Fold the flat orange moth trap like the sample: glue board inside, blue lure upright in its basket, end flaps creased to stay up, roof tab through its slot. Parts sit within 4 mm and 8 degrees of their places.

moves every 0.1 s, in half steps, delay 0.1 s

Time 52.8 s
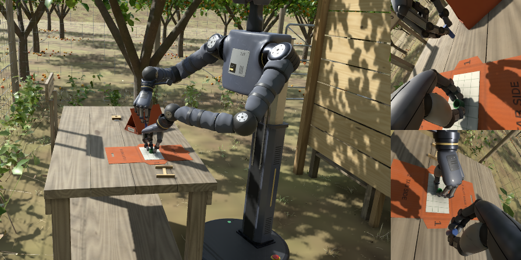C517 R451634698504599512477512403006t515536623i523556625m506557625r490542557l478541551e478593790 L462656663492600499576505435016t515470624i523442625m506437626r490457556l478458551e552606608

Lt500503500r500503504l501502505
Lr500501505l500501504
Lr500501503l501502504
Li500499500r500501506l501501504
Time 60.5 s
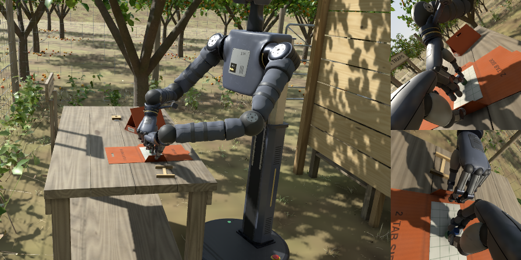C517 R461654661508599509477511403002t514536624i524554625m506554623r490543556l478542551e480611757 L467653640484591538539542418020t515472625i524437625m506437625r490460566l479461560e557604601

L493506519525476508500t501495499
L493512517520478508500t501495499
L495516513517482507500
L496518509511488504500
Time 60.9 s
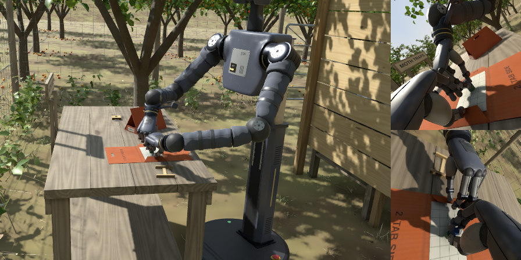C517 R461654661508599509477511403002t514536624i524554625m506554623r490543556l478542551e480611757 L466653645471582549549556433017t515469624i524437625m506437625r490460566l479461560e564611605

L496516505507494503500
hold
L498504499t500502500
L499500497
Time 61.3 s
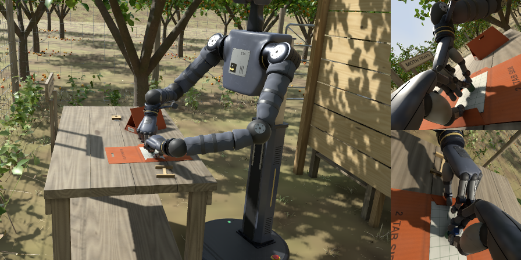C517 R461654661508599509477511403002t514536624i524554625m506554623r490543556l478542551e480611757 L465655646468580551550560438014t516466624i524437625m506437625r490460566l479461560e566614609

Rt505515495i498494498 L499496497498500499500t499504501
L500488494491508496500e490482477
L501482487484518492500t499505501
L501480481480522492500
